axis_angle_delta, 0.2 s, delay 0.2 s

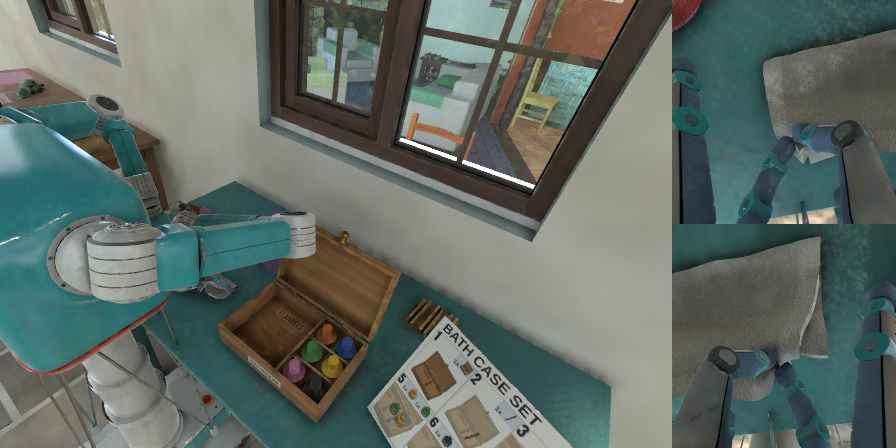R 242 -68 65, 4 3 -100, -84 -54 -6, 1, tips 0 -16 122, 83 0 119, 0 -2 123, -75 0 122. L 269 144 72, 5 -6 -100, 55 -83 7, 1, tips 0 18 122, 85 0 118, 0 4 121, -76 0 121. Base. Camera -80 -699 811, 67 42 -61, 59 -80 10

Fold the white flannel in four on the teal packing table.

right position: -0.5 0.0 -3.1; gripper: 0.0; thumb: 0.0 2.1 -1.3; index: 0.2 0.0 -0.2; middle: 0.0 -2.9 -2.6; ring: 0.0 0.0 0.0
left position: 0.0 0.0 0.0; gripper: 0.0; thumb: 0.0 -2.0 -1.2; index: 0.0 0.0 0.0; middle: 0.0 2.6 -2.4; ring: 0.0 0.0 0.0
base: 0.0 0.0 0.0
